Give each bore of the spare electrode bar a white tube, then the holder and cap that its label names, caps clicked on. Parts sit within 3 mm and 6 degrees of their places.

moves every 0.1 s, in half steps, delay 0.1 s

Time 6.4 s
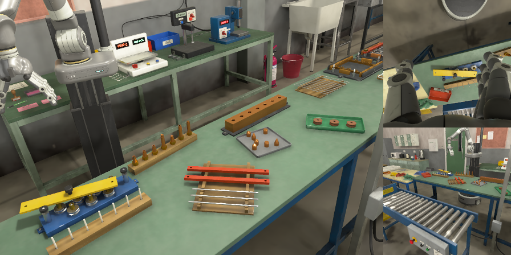C530 R343610512500600500594500533152t500408676i530590678m500590678r470590678e352491597

hold
Ri500503499r500503499
Ri500513494r500513494
Ri500520490r500520490
Ri500528483r500528483
Ri500521485r500521485
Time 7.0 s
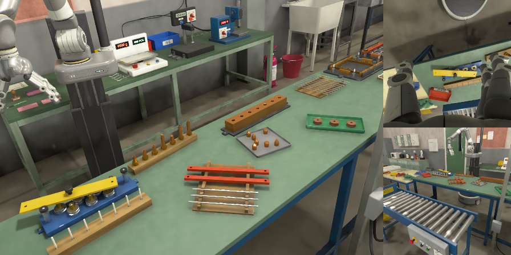C530 R343610512500600500594500533152t500408676i530606671m500590678r470606671e352491597

Ri500511491r500511491
Ri500505496r500505496
hold
Rt500501500i500507494m500499500r500507494
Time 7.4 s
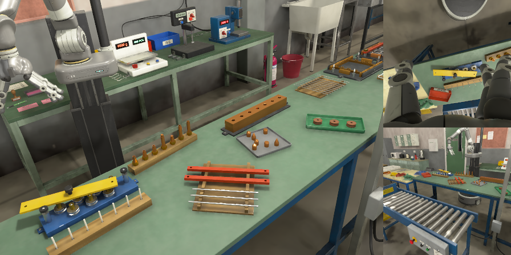C530 R343610512500600500594500533152t500407676i530619662m500590678r470619662e352491597

R500498500t500509500m500491500
R500496500t500512500m500488500
R500494500t500511499m500489499
Rt500509499m500490499
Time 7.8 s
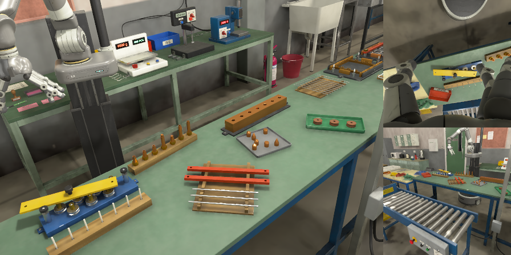C530 R343610512500600500594500533143t500415677i530624657m500581679r470624657e352491597

R500500500t500507500m500489500
Rt500507500m500488500
Rt500507500m500488500
Rt500507500m500488500
